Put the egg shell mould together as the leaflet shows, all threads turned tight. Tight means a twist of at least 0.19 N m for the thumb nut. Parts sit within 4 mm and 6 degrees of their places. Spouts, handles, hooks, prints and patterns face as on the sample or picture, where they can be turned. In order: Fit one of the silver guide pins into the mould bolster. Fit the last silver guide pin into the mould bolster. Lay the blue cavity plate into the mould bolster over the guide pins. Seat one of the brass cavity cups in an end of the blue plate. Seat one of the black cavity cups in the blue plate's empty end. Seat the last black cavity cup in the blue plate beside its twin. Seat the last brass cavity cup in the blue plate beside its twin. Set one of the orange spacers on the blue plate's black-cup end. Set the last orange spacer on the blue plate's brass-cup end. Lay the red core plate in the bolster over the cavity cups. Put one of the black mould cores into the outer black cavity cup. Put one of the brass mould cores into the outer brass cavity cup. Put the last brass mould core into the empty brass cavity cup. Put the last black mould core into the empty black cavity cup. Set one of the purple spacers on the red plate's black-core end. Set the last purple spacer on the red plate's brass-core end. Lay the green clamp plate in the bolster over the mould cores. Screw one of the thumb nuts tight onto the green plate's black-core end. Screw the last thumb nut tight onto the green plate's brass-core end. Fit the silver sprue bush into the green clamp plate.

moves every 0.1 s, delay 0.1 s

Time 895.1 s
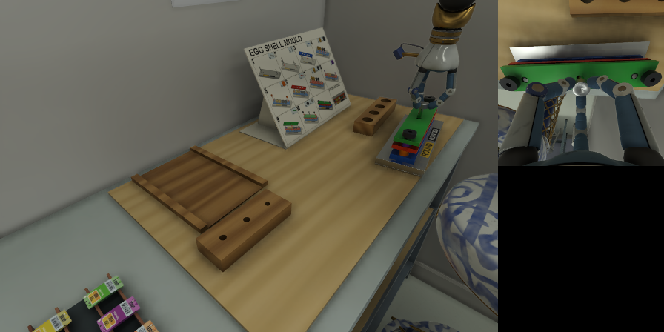C533 R611570427499600502594501535022t500482646i517510646m483510646e577470363

R501504499
hold
R500504500
hold
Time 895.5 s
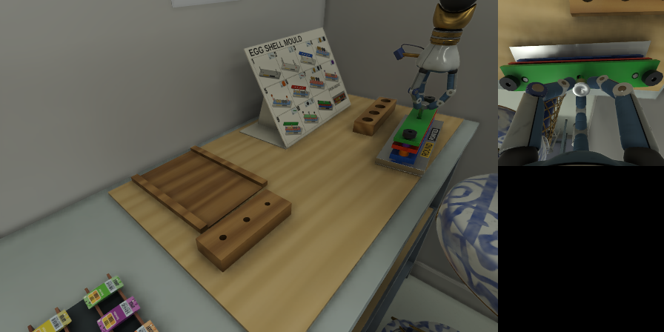C533 R611571427499600502594501535022t500482646i517510646m483510646e577470363

hold
R500501500
R500498500
R500494500
R500489500
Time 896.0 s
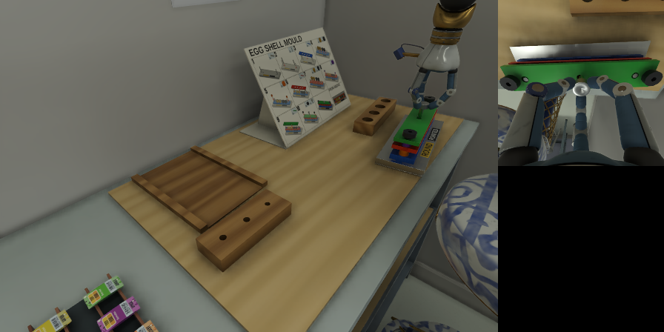C533 R611570427499600501594501535022t500482646i517510647m483510646e577469362

R500489500i486492493m511492495
R500493500
R500497500
hold
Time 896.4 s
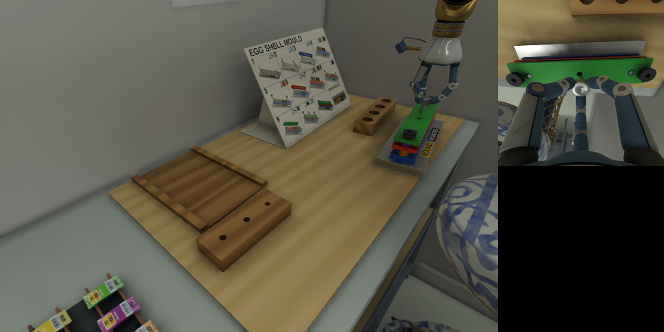C533 R611566427499600501594501535022t500482646i516510647m482510646e578468361

Rm513493494
hold
hold
R500503500
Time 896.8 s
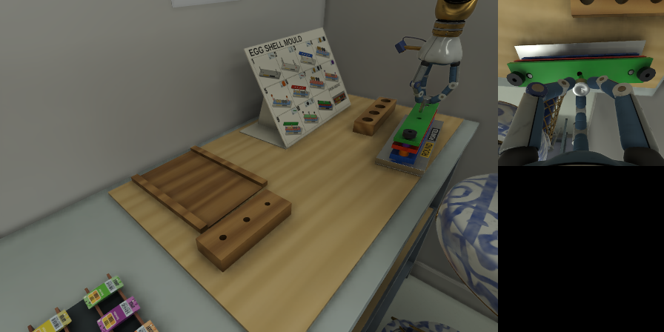C533 R611566427499600501594501535022t500482646i516510646m482510646e578468361

R500506500
R500509500500500499500
R500509499
R500508499
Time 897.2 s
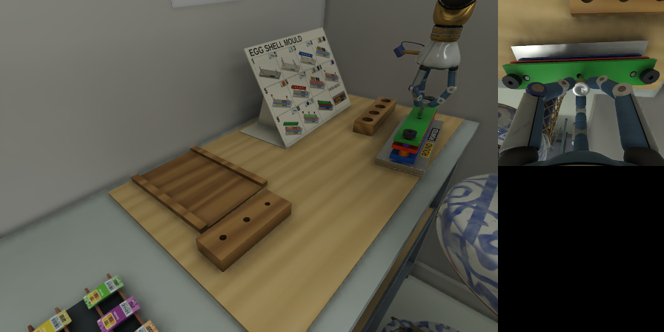C533 R611570427500600501594500535022t500482646i516510646m482510646e577469362

R500506500
hold
hold
hold
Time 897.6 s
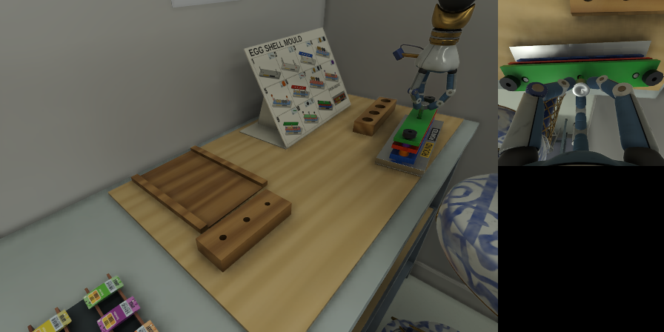C533 R611571427500600501594500535022t500482646i516510646m483510646e577470363

R500502501
R499500501
R499500500
R499500499
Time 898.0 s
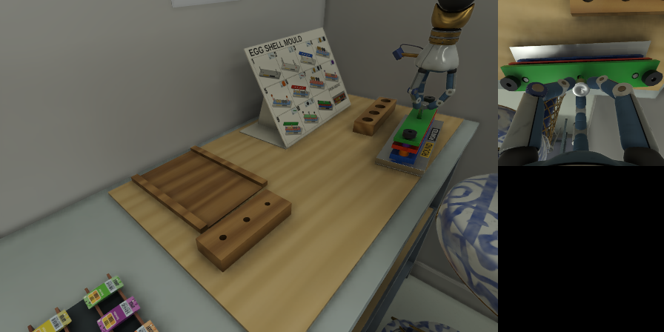C533 R611570427500600501594500535022t500482646i516510646m483510646e577470362

R501500499
R502500499
R502500500
R502500501
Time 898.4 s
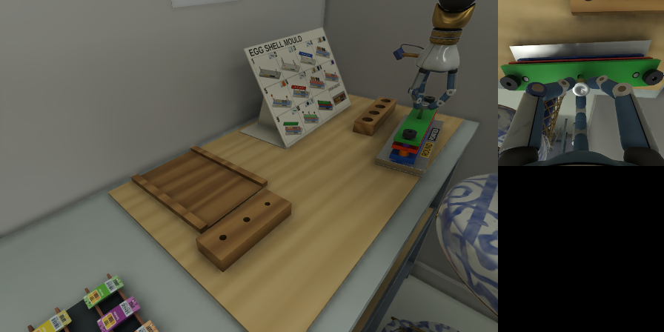C533 R611570426500600501594500535022t500482646i516510646m482510646e577469362

hold
R500501502
R499501502
R498500502
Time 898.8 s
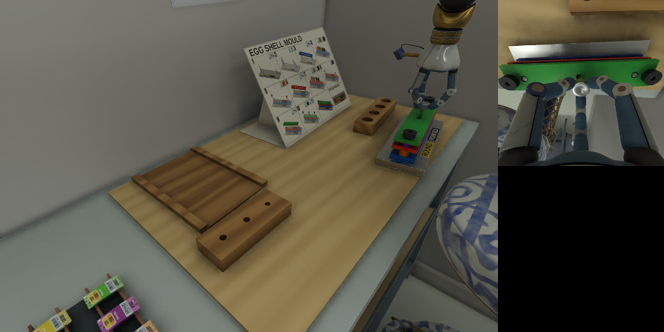C533 R611570427500600501594500535022t500482646i516510646m482510646e577470363

R498500501
R498501499
R500502498
hold
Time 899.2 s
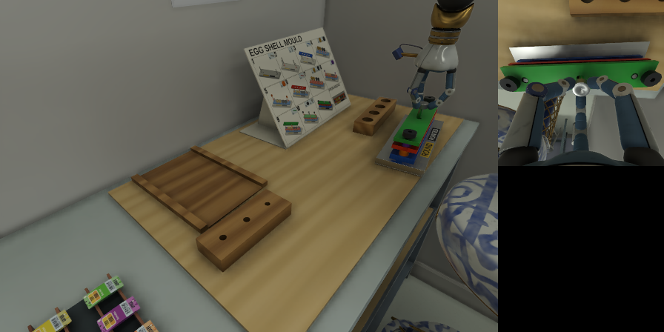C533 R611570427500600501594500535022t500482646i516510646m483510646e577470363

R501503499
R501504499
hold
R500504500
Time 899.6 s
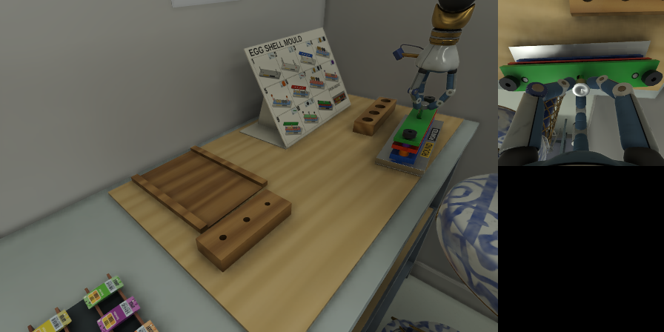C533 R611571427500600502594500535022t500482646i516509646m483510646e577470363

hold
hold
R500501500
R500498500e498502500
R501494500e498500498
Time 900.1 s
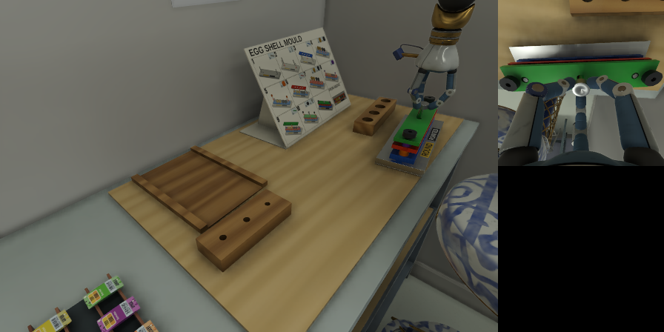C533 R611570427500600502594500535022t500482646i516509646m483510646e577470362

R501489500
R500489499
R500493500
hold
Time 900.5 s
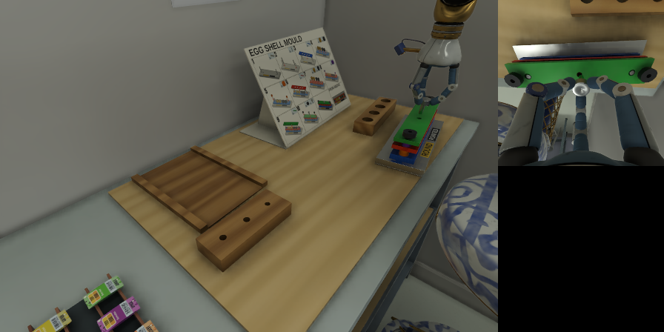C533 R611567427500600501594500535022t500482646i516510646m482510646e577469361

R500499500
hold
hold
hold
R500503500
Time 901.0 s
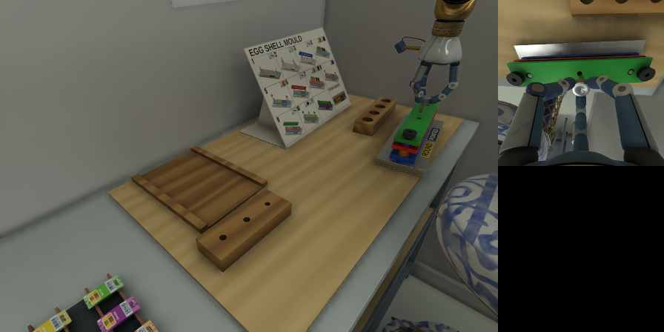C533 R611566427500600501594500535022t500482646i516510646m482510646e577468361

R500506500499500501500
R500509500
R500509500
R500508500
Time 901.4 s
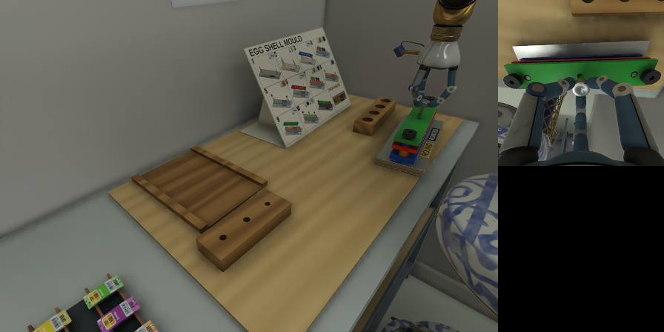C533 R611569427499600500594501535022t500482646i516510646m482510646e577469362

R500506500
R500504500
hold
hold
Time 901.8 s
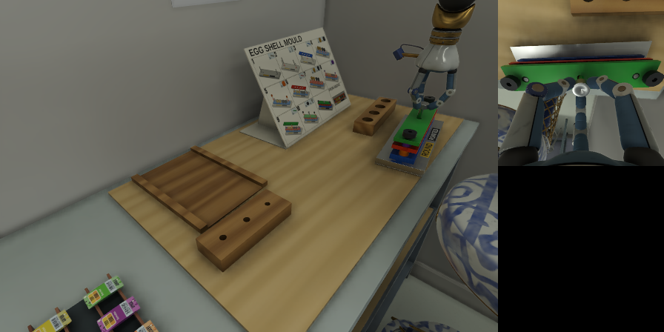C533 R611571427499600501594501535022t500482646i516509646m483510646e577470363

R499502500
R498500501
R498500500
R499500498
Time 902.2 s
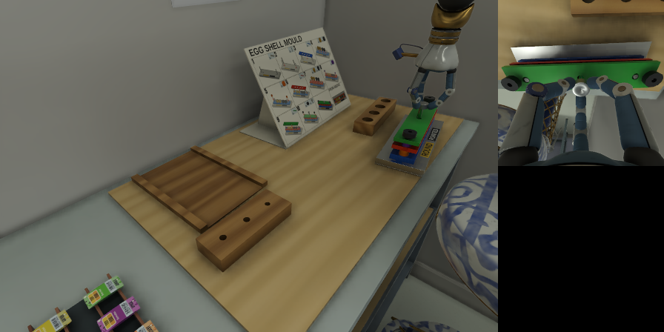C533 R610570427499600500594501535022t500482646i516510646m482510646e577470363

R501500498
R502500498t499510496i487493493m514493493
R503500500
hold
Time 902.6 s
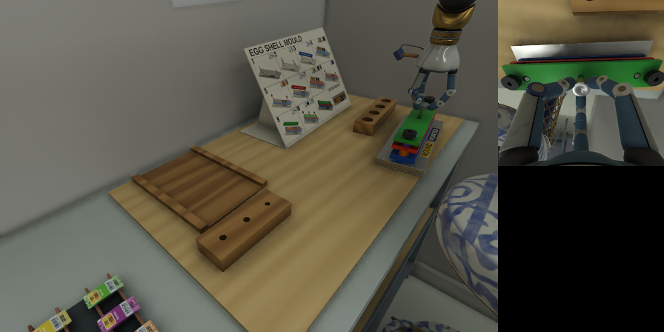C533 R611571426499600500594501535022t500481646i516510646m483510646e577470363

R501499502
R501500503
R500500503
R498500502
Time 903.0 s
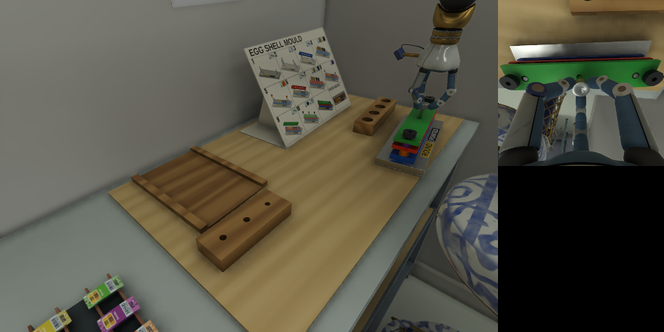C533 R611570427499600500594501535022t500481646i516510646m483510646e577470364

R498500501
R498500500
R500501499
R501502499
